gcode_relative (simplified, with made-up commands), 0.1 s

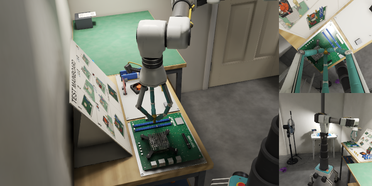R 440 191 97, 0 0 -100, -56 -83 0, 11, tips 0 -11 199, 11 6 199, -10 6 199. Camera 211 796 681, 33 -73 -60, -92 -38 -6

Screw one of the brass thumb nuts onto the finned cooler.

G91 G1 X-3.0 Y20.6 Z-2.2 A0.2 B-0.4 C5.4 S0.0
